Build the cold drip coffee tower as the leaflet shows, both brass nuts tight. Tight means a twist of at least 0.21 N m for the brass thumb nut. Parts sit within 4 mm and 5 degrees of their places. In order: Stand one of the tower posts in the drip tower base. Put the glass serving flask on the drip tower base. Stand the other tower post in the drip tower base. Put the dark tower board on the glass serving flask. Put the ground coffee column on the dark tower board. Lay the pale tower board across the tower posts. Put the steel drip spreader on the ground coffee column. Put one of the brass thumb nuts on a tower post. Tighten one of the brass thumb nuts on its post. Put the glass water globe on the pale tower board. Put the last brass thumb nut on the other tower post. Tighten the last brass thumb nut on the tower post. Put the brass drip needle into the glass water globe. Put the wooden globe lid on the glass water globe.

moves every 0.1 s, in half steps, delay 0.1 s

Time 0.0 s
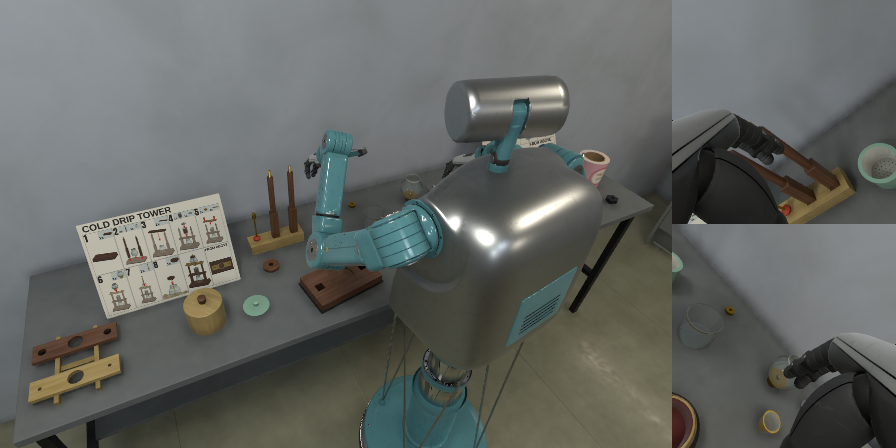C541 R607706539500600500445500584096t515488623i521606624m504606625e676696493 L493690515500600500555500416096t515512623i521394624m504394625e500690442

hold
R500506500 L500506500
R500520500e507512504 L500522500e509524503
R500538500e513522510 L500540500e513546507
R499552501e521522515 L499552501e514558508
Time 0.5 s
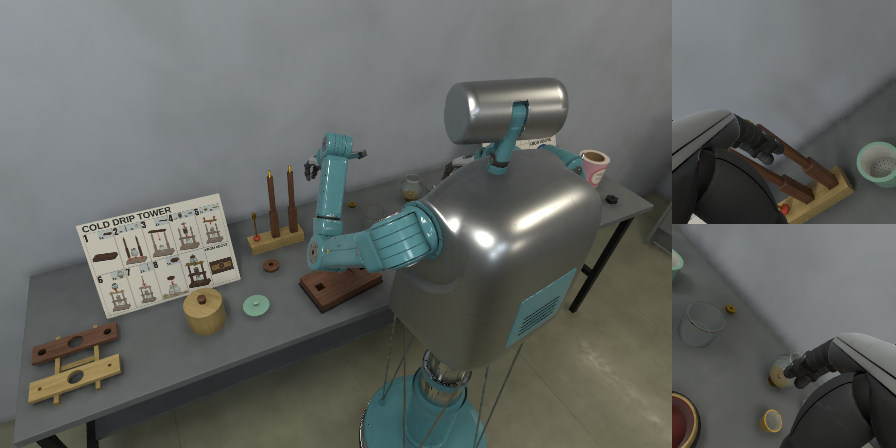C541 R607710539500600500445500584096t515488623i521606624m504606625e678698494 L493695515500600500555500416096t515512623i521394624m504394625e501695442

R499558504499500499500e517526511 L500550503e513556507
R499556504496500499500e507534507 L500546500e511554508
R500544503e497540509 L501534499e510548513
R499524501e497530509 L501518499e509532514
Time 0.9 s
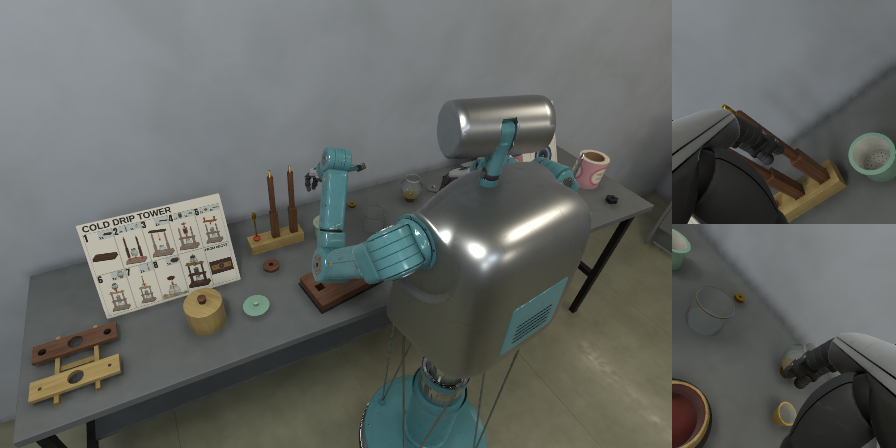C541 R606721540501600498445502584096t515488623i521606624m504606625e680705495 L493704516500600500555500416096t515512623i521394624m504394625e504707444

L500504500e506512508
hold
hold
hold
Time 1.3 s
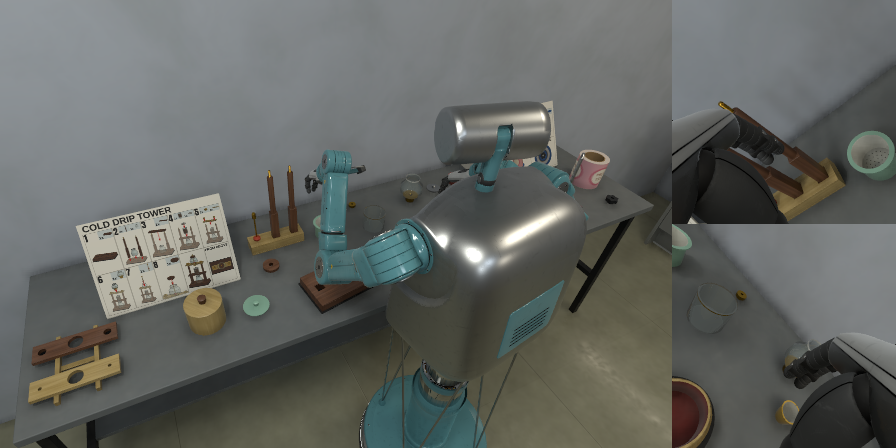C541 R606722540501600498445502584096t515488623i521606624m504606625e679706496 L493705515500600500555500416096t515512623i521394624m504394625e504708445

hold
B501501497
B508506486
B518514469
